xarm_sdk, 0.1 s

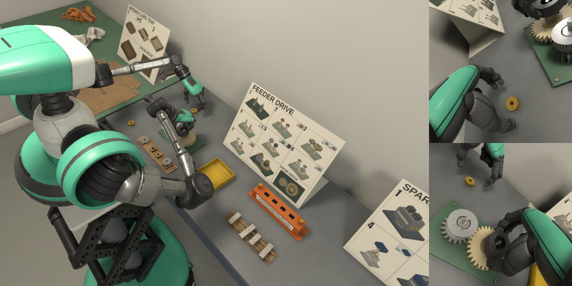R 410 39 82, 0 -2 -100, 100 3 0, 47, tips 15 12 124, 24 73 125, 6 73 125, -10 43 56, -22 41 51. L 564 170 50, 1 -1 -100, -17 99 -1, 68, tips 15 -5 124, 24 -88 126, 6 -88 126, -10 -40 66, -22 -39 59. Base. Camera -30 -687 938, 43 51 -75, 76 -65 0
right.set_servo_cartesian([410.0, 38.6, 81.7, -179.8, 1.0, 92.0])
right.set_gripper_position(413)
right.move_thumb(15.5, 11.7, 124.2)
right.move_index(24.3, 73.5, 125.2)
right.move_middle(6.4, 73.2, 125.0)
right.move_ring(-10.4, 42.8, 56.1)
right.move_little(-22.2, 41.5, 50.5)
left.set_servo_cartesian([564.2, 170.4, 49.9, -179.5, 0.3, -170.1])
left.set_gripper_position(602)
left.move_thumb(15.3, -5.3, 124.5)
left.move_index(24.2, -88.2, 125.6)
left.move_middle(6.0, -88.3, 125.8)
left.move_ring(-9.7, -40.1, 65.6)
left.move_little(-21.6, -39.3, 59.4)
base.move(0.0, 0.0, 0.0)

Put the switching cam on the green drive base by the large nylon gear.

right.set_servo_cartesian([410.4, 37.2, 77.4, -179.8, 1.0, 90.5])
right.set_gripper_position(282)
right.move_thumb(18.5, 48.7, 114.6)
right.move_index(21.7, 54.0, 120.2)
right.move_middle(6.2, 56.1, 119.5)
right.move_ring(-10.5, 43.0, 56.1)
right.move_little(-21.7, 41.5, 50.9)
left.set_servo_cartesian([564.1, 170.4, 49.9, -179.5, 0.3, -170.1])
left.set_gripper_position(601)
left.move_index(24.2, -87.7, 125.6)
left.move_middle(6.1, -87.8, 125.8)
left.move_ring(-9.7, -40.2, 65.5)
left.move_little(-21.4, -39.1, 59.4)
base.move(-0.1, -0.1, 0.0)
